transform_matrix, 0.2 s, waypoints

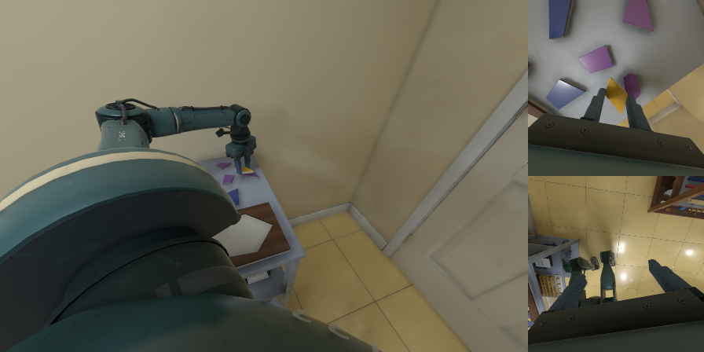R 320 -266 296, 0 0 -100, 0 -100 0, 110. L 377 568 59, 0 1 -100, 97 24 0, 37. Base. Head 52 40. Camera 82 67 502, 48 60 -64, 78 -62 0
right matrix: 1.000 -0.001 0.000 0.320 -0.001 -1.000 0.001 -0.266 0.000 -0.001 -1.000 0.296; gripper: 0.110
left matrix: -0.236 0.972 0.002 0.377 0.972 0.236 0.006 0.568 0.006 0.003 -1.000 0.059; gripper: 0.037
base: 0.000 0.000 0.000
head: 0.901 0.699

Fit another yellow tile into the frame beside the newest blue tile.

right matrix: 1.000 0.000 0.000 0.320 0.000 -1.000 0.001 -0.266 0.000 -0.001 -1.000 0.296
left matrix: 0.137 0.991 -0.003 0.359 0.991 -0.137 0.000 0.534 -0.001 -0.003 -1.000 0.059; gripper: 0.027
base: -0.001 0.000 0.000
